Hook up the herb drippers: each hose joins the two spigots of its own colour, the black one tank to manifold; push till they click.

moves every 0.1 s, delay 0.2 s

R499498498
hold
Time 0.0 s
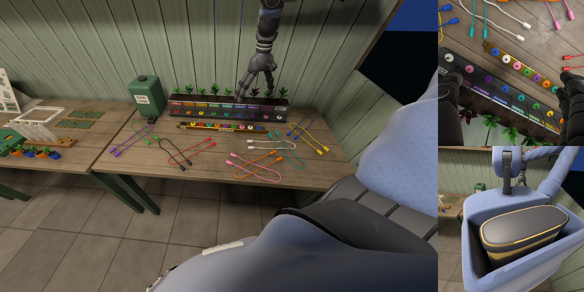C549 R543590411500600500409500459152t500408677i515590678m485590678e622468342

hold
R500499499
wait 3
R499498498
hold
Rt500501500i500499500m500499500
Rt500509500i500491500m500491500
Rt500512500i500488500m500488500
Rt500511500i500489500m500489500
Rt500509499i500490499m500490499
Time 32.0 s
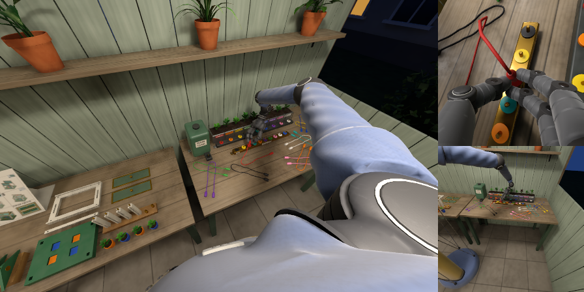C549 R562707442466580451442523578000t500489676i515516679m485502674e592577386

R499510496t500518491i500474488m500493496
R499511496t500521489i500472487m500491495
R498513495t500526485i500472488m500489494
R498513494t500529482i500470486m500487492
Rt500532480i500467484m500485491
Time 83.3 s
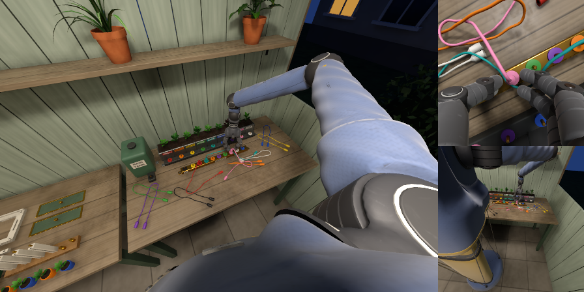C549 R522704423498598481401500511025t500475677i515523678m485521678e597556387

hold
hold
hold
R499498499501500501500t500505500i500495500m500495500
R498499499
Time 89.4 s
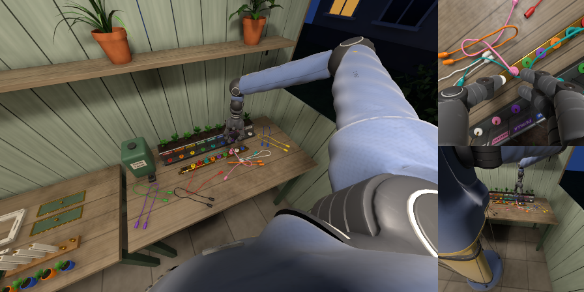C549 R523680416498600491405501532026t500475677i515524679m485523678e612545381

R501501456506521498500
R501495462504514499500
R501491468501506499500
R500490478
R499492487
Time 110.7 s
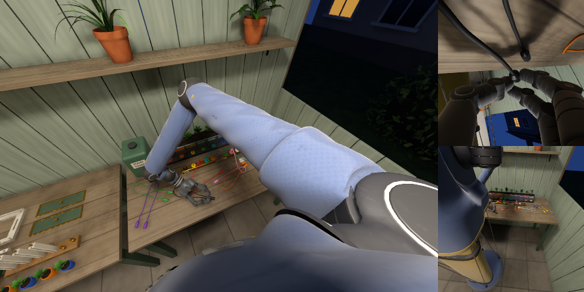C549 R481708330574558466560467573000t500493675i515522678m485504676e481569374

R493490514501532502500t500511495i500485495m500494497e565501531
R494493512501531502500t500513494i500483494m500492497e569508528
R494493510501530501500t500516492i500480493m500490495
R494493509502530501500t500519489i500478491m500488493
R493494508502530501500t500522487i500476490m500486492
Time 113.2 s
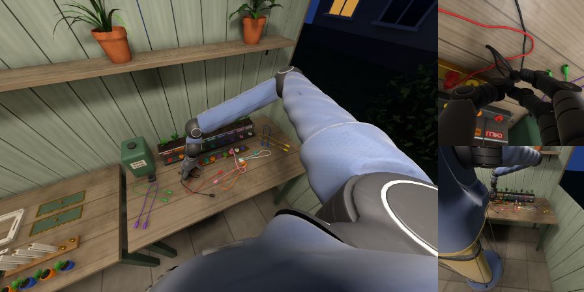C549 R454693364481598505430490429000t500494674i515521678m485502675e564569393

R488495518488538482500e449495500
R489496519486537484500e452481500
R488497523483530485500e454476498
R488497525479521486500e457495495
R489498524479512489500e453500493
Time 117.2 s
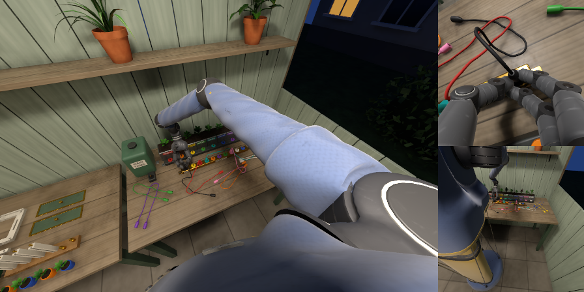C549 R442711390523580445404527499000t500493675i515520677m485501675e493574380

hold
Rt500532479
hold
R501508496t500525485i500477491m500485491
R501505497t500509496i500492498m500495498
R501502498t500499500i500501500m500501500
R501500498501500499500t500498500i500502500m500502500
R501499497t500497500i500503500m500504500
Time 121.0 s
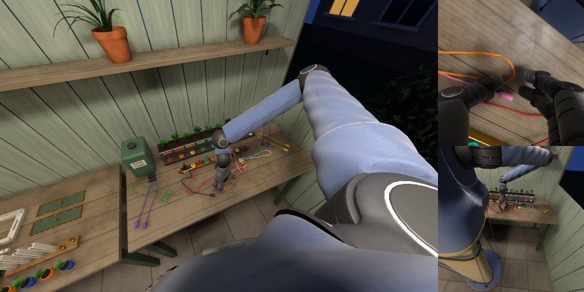C549 R506708353500600500441500419026t500476677i515524678m485523678e592567388

R499517497
R499523498
R498521492
R496512485
R493505476e488510501
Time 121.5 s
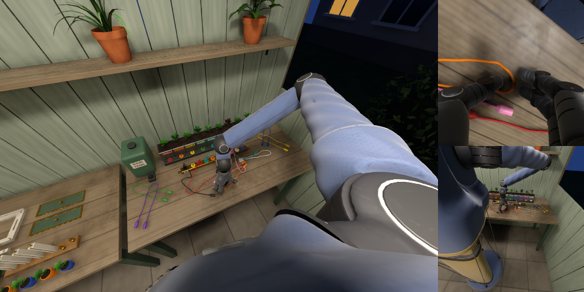C549 R506718352500600500441500419025t500476676i515523678m485523678e590575387

R492505467e486512502
R490505462t500501500m500502501e484515502
R490504462t500505499i500499500m500499500e482516501
R488504463t500509497i500496499m500496499e480516501
R485504466t500513496i500493498m500493498e476515501
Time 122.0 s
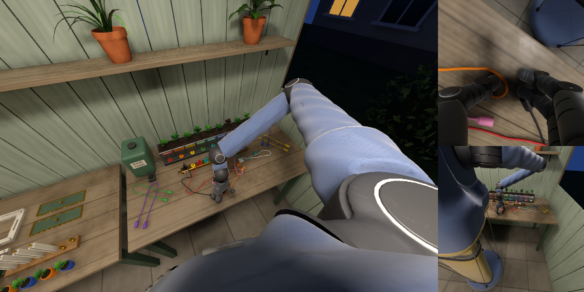C549 R502719337501600502441502419027t500472677i515521677m485521677e579580390

R478504471e470513502
R472503476t500507499i500498500m500498500
R470502480t500501500i500501501m500502501
R473502483t500499502i500503502m500503502
R479502487t500498502i500504502m500504502
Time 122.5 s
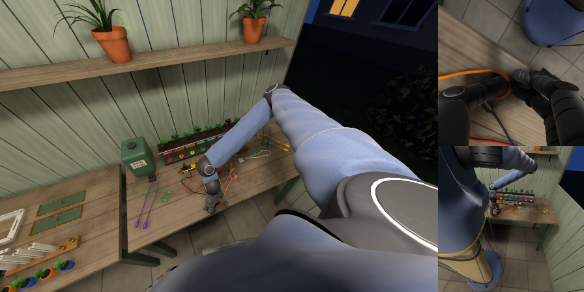C549 R490719323501600501441501419009t500482674i515514675m485514675e559587391

R485502491t500498502
R493502495t500497501i500506502m500506502
R501501499t500490501i500514502m500514502
R505500502t500483501i500521501m500521501e516496501
R507500502t500482501i500522501m500522501
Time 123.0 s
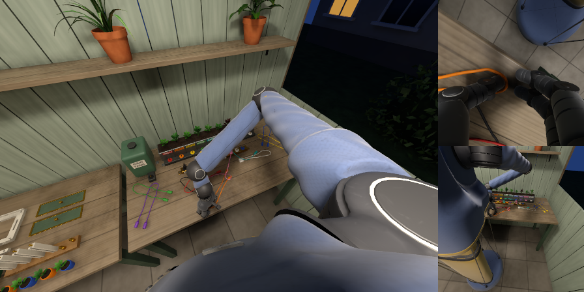C549 R485719320501600501441501419018t500477675i515518677m485518677e553588391

R506499502t500485501i500520501m500520501
R506498502t500489500i500515501m500515501
R505498502t500496500i500511501m500511501
R505497501t500501500
R503493500t500503500i500503500m500503500
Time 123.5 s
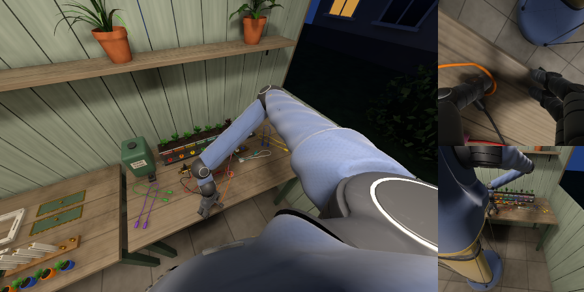C549 R488718322500600500441500419066t500456676i515544678m485544678e558587391

R501489500t500503500i500496500m500496500
R499481500i500494500m500494500
R499472499i500494500m500494500e501480504
R499467498i500496500m500496500e500475505
R499467498e501474505
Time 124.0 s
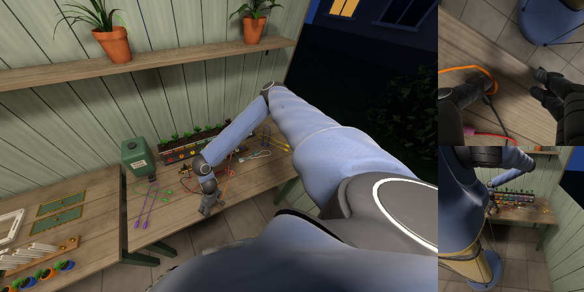C549 R489710322500600500441500419061t500459677i515542678m485542678e559580392

R499469499e504475505
R499472499e502478503
R500478499
R499486499
R499493498t500501500
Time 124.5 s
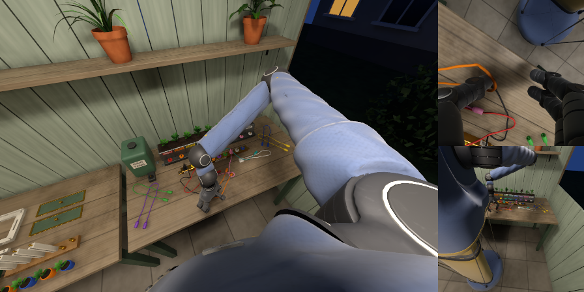C549 R489694322500600500441500419059t500459677i515540678m485540678e558568394

hold
hold
Rt500501500
hold
R499498499
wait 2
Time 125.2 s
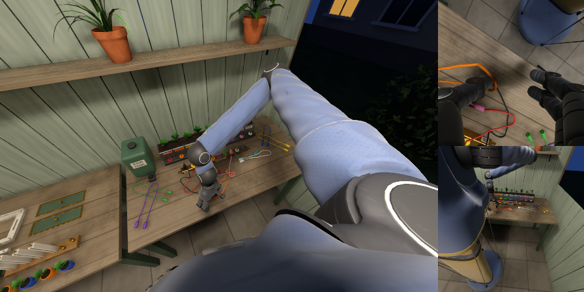C549 R489693322500600500441500419058t500459677i515540678m485540678e557567394

Rt500502500i500498500m500498500
Rt500505500i500495500m500495500
Rt500505500i500495500m500495500
Rt500505500i500494500m500495500
Rt500505500i500494500m500495500
Rt500505500i500494500m500495500
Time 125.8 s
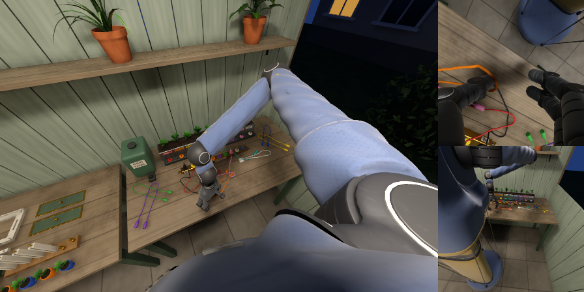C549 R489693322500600500441500419051t500463677i515536678m485536678e557566394

Rt500506500i500494500m500495500
Rt500506500i500494500m500495500
Rt500506500i500494500m500495500
R499499499t500506500i500494500m500495500
Rt500506500i500494500m500495500
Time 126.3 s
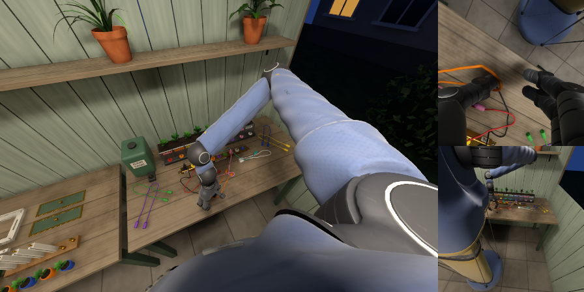C549 R489693322500600500441500419036t500470677i515527678m485529678e557566394

Rt500506500i500494500m500495500
Rt500506500i500494500m500495500
Rt500507500i500494500m500495500
Rt500507499i500494500m500495500
Rt500507499i500494500m500495500
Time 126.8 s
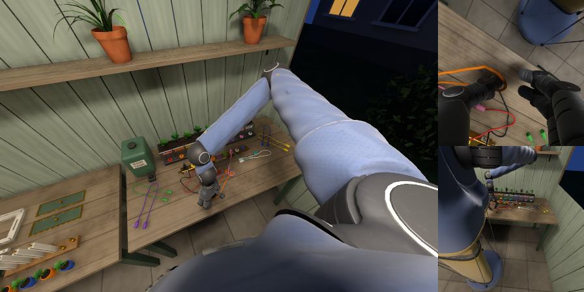C549 R489693323500600500441500419020t500477677i515518678m485522678e557566394

Rt500507500i500494500m500495500
Rt500506500i500494500m500495500
Rt500506500i500494500m500495500
Rt500507499i500494499m500495500
Rt500507499i500494499m500495499
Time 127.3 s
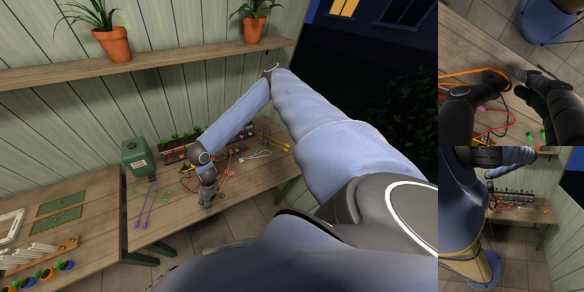C549 R489693323500600500441500419004t500486677i515510679m485514678e557566394

R500493499t500507499m500494499
R500485500t500502499m500494499
R500473501
R501460502i500496499m500493499e512467502
R505454505500502500500
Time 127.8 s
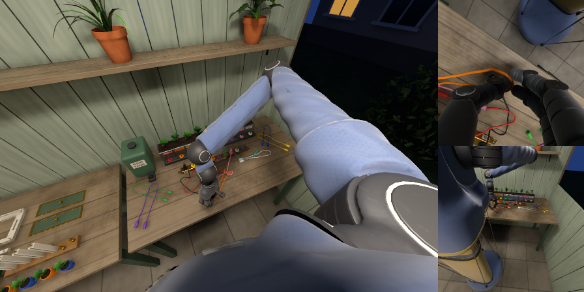C549 R489688323500600500441500419000t500489678i515506679m485511679e558561394

R511453508500504500500m500493499e529458497
R522461513500506500500t500508497i500495498m500495498e545464493
R531471518500507499500t500516493i500490495m500490495e560473490
R523485509499504500500t500522489i500484492m500484492e537464491
R505497496498500500500t500522489m500484492e491448495
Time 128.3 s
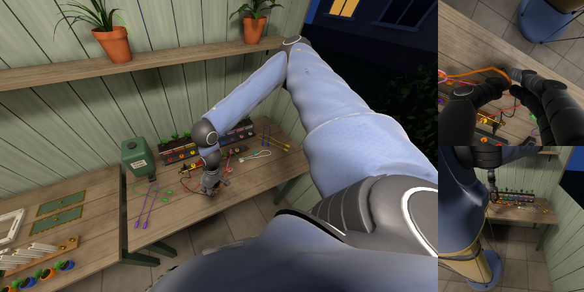C549 R497666329499600500436500423000t500488678i515505679m485508679e577541392

R496501493e465437495
R498499498e465432489
R505496505500502499500e472430483
R513493512501503500500e476432477
R513493511501503500500e493457484
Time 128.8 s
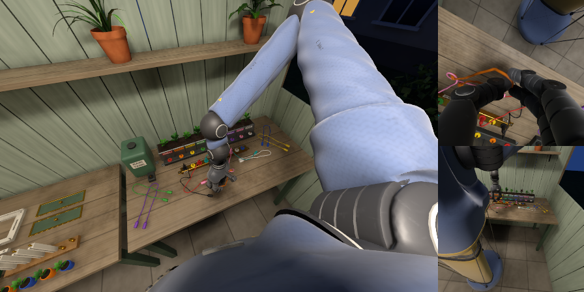C549 R501664329500600499434499424000t500491676i515503678m485507678e560507387

R508495506
R504498502
R502499502
R501499501500501499500
R502498499e513504501
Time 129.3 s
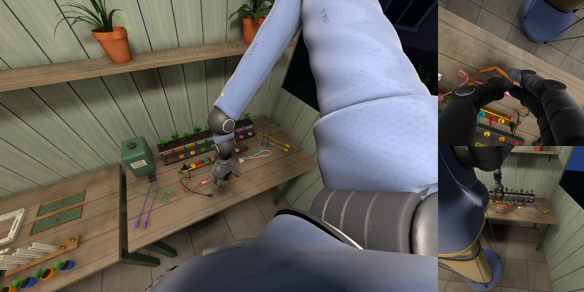C549 R506663334500600500432500427000t500491676i515503678m485507678e559496383

R503497499500501500500
R504498500
R504498501
R503498501500501500500
R503498501e514504500
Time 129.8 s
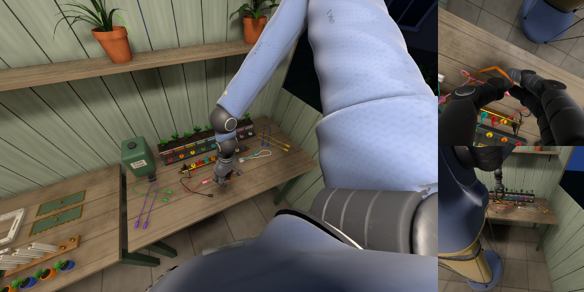C549 R508662335500600499431499428000t500491676i515503678m485507678e564496382

R502498500e511505500
Re508503500
hold
hold
hold
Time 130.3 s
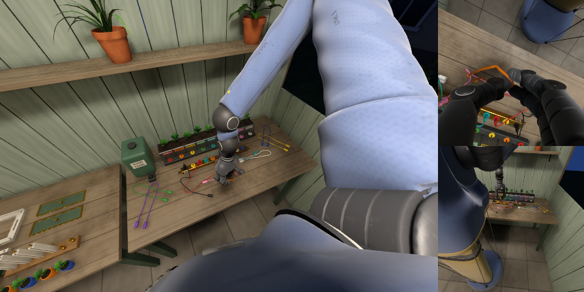C549 R509662336500600499430499428000t500491676i515503678m485507678e567497382

R500499499
hold
hold
hold
hold
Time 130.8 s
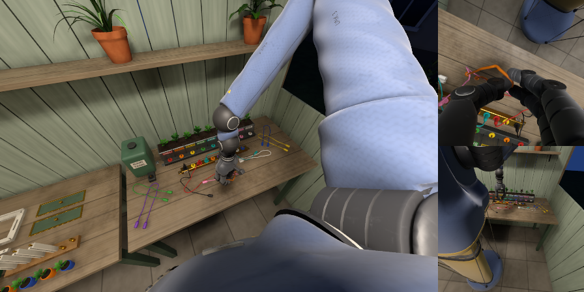C549 R509662336500600499430499428000t500491676i515503678m485507678e567497382

R499494498498500500500e517503499
R500489498495500500500e533504497
R502485499489501501500
R502483500484501502500e560510490
R501481501481500502500e567525492
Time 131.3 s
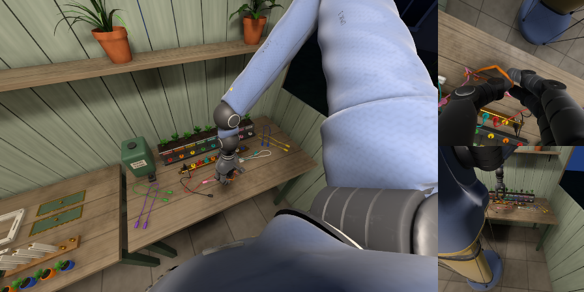C549 R510659336500600493430495429000t500491676i515503678m485507678e579498381

R501481501479500502500e563536493
R500482500480500502500e550536494
R499483500482500502500e536531496
R498486499487500501500e525523498
R499489498493500501500e516515497
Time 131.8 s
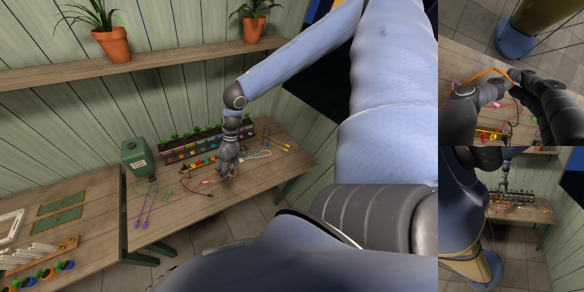C549 R510649336495591459431467436000t500491676i515503678m485507678e607513377

R500493497497500500500e509508497
Re505503498
hold
R499499499
hold
